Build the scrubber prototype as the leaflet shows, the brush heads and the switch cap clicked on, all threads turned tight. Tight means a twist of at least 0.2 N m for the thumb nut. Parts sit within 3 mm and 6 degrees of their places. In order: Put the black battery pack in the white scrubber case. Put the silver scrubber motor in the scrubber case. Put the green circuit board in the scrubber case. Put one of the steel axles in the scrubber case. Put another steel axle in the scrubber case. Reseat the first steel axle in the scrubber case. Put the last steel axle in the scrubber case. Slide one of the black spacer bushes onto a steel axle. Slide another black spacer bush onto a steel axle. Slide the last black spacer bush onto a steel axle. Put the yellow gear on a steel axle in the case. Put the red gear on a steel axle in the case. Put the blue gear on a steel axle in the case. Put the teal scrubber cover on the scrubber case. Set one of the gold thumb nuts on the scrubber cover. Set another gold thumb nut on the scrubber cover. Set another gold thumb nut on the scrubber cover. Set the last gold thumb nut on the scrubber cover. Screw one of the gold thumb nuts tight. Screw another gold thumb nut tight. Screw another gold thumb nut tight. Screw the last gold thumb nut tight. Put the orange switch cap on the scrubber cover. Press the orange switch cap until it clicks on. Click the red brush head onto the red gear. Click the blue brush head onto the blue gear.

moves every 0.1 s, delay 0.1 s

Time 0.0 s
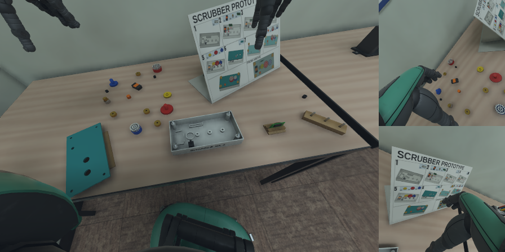C556 R540532339500600500526500597096t515488623i521606624m504606625r487607622l472604602e596516265 L425520331500600501475501403096t515512623i521394624m504394625r488393622l472396602e377527260 E515539

hold
R500504501e496515506 L500504500
R500512501e491542515 L500512501499500500500e502515507
R501520502499500500500e486561521 L501518502e503526511
R501519502e482561521 L501517502e504528513
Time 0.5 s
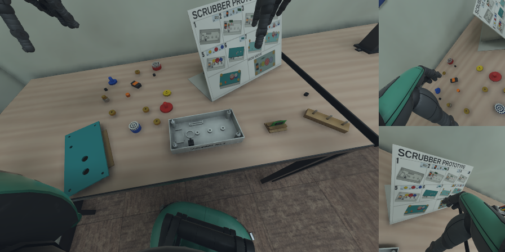C557 R540532338500600500526500597096t515488623i521606624m504606625r487607622l472604602e594521267 L425520330500600500475500403096t515512623i521394624m504394625r488393622l472396602e377527260 E515539

R500508499e479546516 L500508500501500500500e503520510
R500497496e482527509 L499499496e502508505
Re490510503
hold
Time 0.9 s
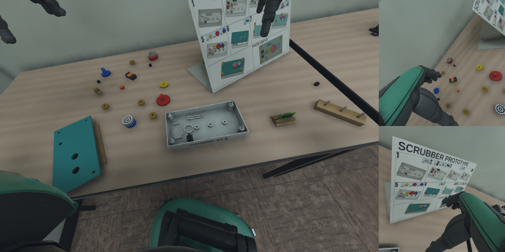C559 R539528335499600500525500597096t515488623i521606624m504606625r487607622l472604602e586534270 L424516326500600501475501403096t515512623i521394624m504394625r488393622l472396602e378529260 E515539

L500501501
hold
R500500500501500500500 E494494
E474477
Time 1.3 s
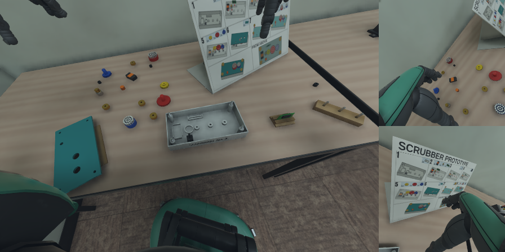C558 R539529335500600500525500597096t515488623i521606624m504606625r487607622l472604602e585535271 L424517326500600500475500403096t515512623i521394624m504394625r488393622l472396602e378529260 E515539

E451457
E438446
E447454
hold
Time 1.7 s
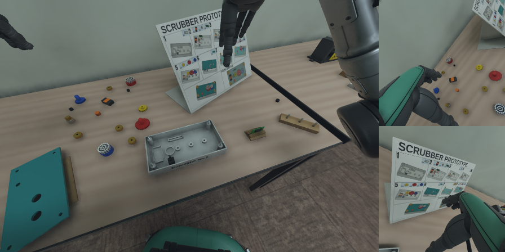C550 R519532338500600501508499600096t515488623i521606624m504606625r487607622l472604602e576538282 L408519308500600500493500400096t515512623i521394624m504394625r488393622l472396602e374532235 E505530

hold
hold
hold
hold
hold
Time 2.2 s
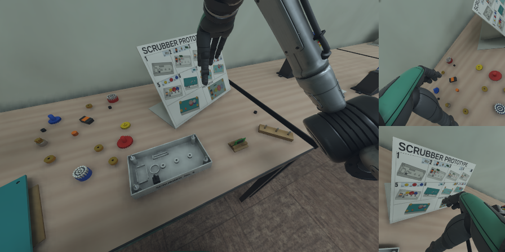C546 R511533338500600501501499600096t515488623i521606624m504606625r487607622l472604602e572539286 L402521300500600500500500400096t515512623i521394624m504394625r488393622l472396602e373533225 E500526

hold
Lm500502500
Li498500500m500519499r500511501l500502501
Li496500500m500544485r500542494l502524507
Li495500500m501554462r502563467l506554496
Lm502539457r503549448l507560468
Li498500500m502516471r502521458l504537455
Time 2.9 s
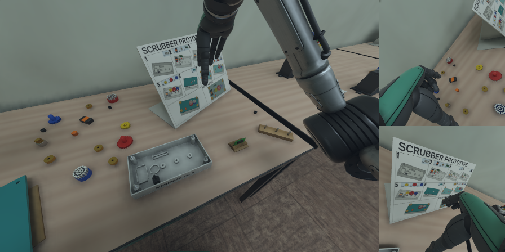C546 R511533338500600501501499600096t515488623i521606624m504606625r487607622l472604602e572539286 L402521300500600500500500400079t515512623i517394624m505440608r488440612l475425609e373533225 E500526

Lm501504488l501510466
Lm500501494l500500487
Li500501500m500500495r500499495l501498494
L497507505500498500500t500494502i500506502
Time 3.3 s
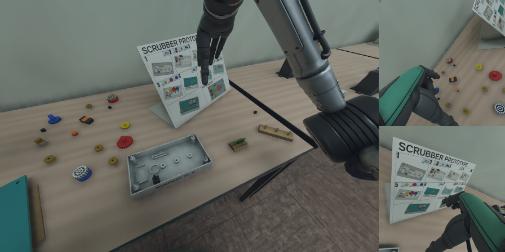C546 R511533338500600501501499600096t515488623i521606624m504606625r487607622l472604602e572539286 L402521300500600500500500400071t515512623i515395624m506457578r490461570l478462563e373533225 E500526

L491518514500495500500t500489501i500509501
L484531525500491500500t500495501i500510502l500500499
L479540533500488500500t500478503i501527501m500500498r500500498l500500498
L477545536500486500500t500498500i500501500m500500501r500501500l500501500
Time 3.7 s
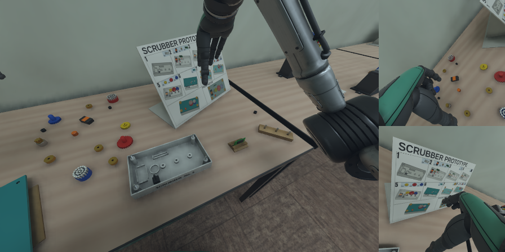C546 R511533338499600501501499600096t515488623i521606624m504606625r487607622l472604602e571539286 L398528306500600500507500400058t515504625i515404626m506456574r490460566l479461560e374538226 E500526

L476547537500486501500t500485500i500511500m500500499r500500499l500500499
L476546536501486501500t502470496i502526496m500500497r500500497l500500498
L477544535501487501500t500507499i500493499m500500501r500500501l500500501e499491502
L480538530501488500500i499480499m500500502r500500502e501498509
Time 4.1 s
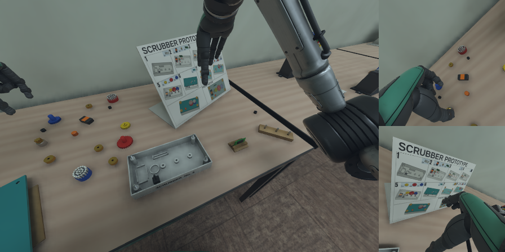C546 R511533337500600501501499600096t515488623i521606624m504606625r487607622l472604602e572539286 L388547321500600499527499404027t516483626i516426627m506456572r490460564l478461558e374540226 E500526

L484528524501491500500t499522499r500500502e503509513
L492517515501495500500e503510510
L497506506
L499500501501499501500
